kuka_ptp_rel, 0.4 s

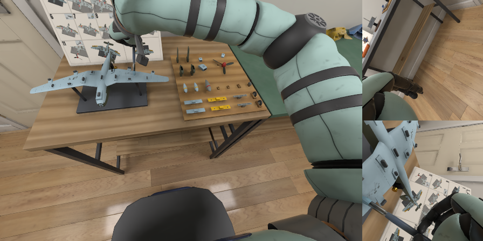R joints 109 36 -66 93 77 -83 32, 619 49 995, 57 -27 -77, 43 90 0, 0, tips 15 29 91, 16 45 92, 6 37 56. L joints -67 56 56 142 77 -105 122, 147 555 813, -22 -1 -98, -15 -99 4, 81, tips 13 10 103, 18 -89 104, 3 -90 105. Torso joints 136. Base. Camera 210 -13 1224, 48 -13 -87, -18 -98 5

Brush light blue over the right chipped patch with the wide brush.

R: PTP_REL {A1 0.09, A2 -1.14, A3 0.01, A4 -2.13, A5 -0.33, A6 0.73, A7 -1.22}
R: GRIP(0.2)
L: PTP_REL {A1 0.02, A2 -0.02, A3 -0.01, A4 -0.03, A5 -0.02, A6 0.04, A7 -0.06}
